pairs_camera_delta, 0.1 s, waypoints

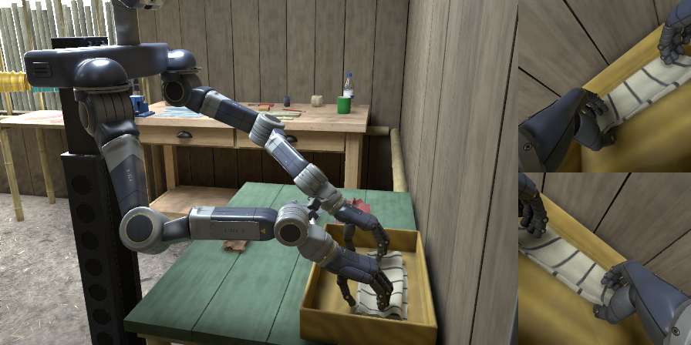R 226 268 941, 24 91 33, 96 -17 -23, 42, tips 15 18 124, 21 76 126, 4 75 125, -13 76 122, -28 78 109. L 272 210 1119, 20 97 16, -91 12 39, 42, tips 15 -18 124, 21 -75 125, 4 -76 125, -13 -76 121, -28 -78 109. Base. Camera 580, -2 -95 -30

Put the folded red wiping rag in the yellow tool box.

R: position x=-6 y=-2 z=+1 rotation rx=+0.2 ry=-0.1 rz=+0.2 grip=-1 thumb thumb_x=+0 thumb_y=-1 thumb_z=+0 index index_x=+0 index_y=+0 index_z=+0 middle middle_x=+0 middle_y=+0 middle_z=+0 ring ring_x=+1 ring_y=-1 ring_z=+0 little little_x=+0 little_y=+0 little_z=+0 | L: position x=-6 y=-3 z=+1 rotation rx=+0.3 ry=-0.1 rz=+0.3 thumb thumb_x=+0 thumb_y=+0 thumb_z=+0 index index_x=-1 index_y=+0 index_z=+0 middle middle_x=+0 middle_y=+0 middle_z=+1 ring ring_x=+0 ring_y=+0 ring_z=+0 little little_x=+0 little_y=+0 little_z=+0 | base forward=+0 left=+0 turn_left=+0.0
